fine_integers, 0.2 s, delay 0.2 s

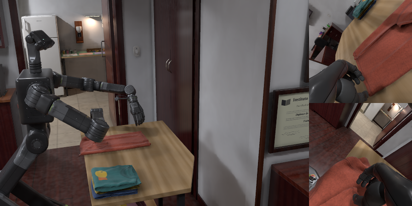R 287 71 35, 0 0 -100, -2 100 0, 24, tips 15 27 124, 21 66 126, 4 67 125, -13 67 121, -28 69 109. L 572 166 74, 13 0 -99, -3 100 0, 24, tips 15 -27 125, 21 -67 125, 4 -66 125, -13 -67 121, -28 -68 110. Base. Camera 206 -1824 834, 23 93 -30, 97 -25 -3
28720,7072,3506,-369,31412,-68,2430,1515,2727,12438,2126,6634,12556,404,6679,12545,-1272,6686,12126,-2770,6868,10917,57229,16637,7397,-438,30059,-12,2425,1514,-2715,12470,2106,-6652,12540,412,-6627,12544,-1287,-6658,12113,-2767,-6815,10961,0,0,0

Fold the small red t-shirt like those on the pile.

28729,12079,5805,280,31399,-26,2416,1510,2718,12437,2102,6708,12545,421,6682,12596,-1196,6661,12163,-2762,6874,10914,57663,16446,6567,-438,30040,-9,2460,1504,-2704,12493,2109,-6648,12542,410,-6622,12547,-1285,-6663,12110,-2791,-6782,10945,-8,-5,-1
